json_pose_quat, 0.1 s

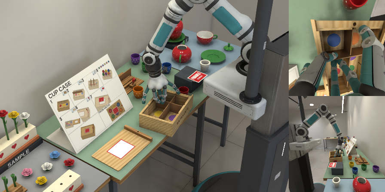R 411 208 65, -20 -12 -97, -80 59 9, 5, tips 0 -9 147, 89 -29 145, -2 9 149, -12 1 146, -89 -29 145. Base. Camera -849 1550 1435, 58 -56 -59, -70 -71 -1
{"arm": {"position": [0.411, 0.208, 0.065], "rotation": [0.115, 0.451, -0.885, 0.008], "gripper": 0.005, "thumb": [0.000, -0.009, 0.147], "index": [0.089, -0.029, 0.145], "middle": [-0.002, 0.009, 0.149], "ring": [-0.012, 0.001, 0.146], "little": [-0.089, -0.029, 0.145]}, "base": [0.000, 0.000, 0.000]}

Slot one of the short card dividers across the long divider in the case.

{"arm": {"position": [0.411, 0.208, 0.064], "rotation": [0.113, 0.451, -0.885, 0.009], "gripper": 0.006, "thumb": [0.000, -0.010, 0.147], "middle": [0.000, 0.011, 0.148], "ring": [-0.012, 0.002, 0.146]}}
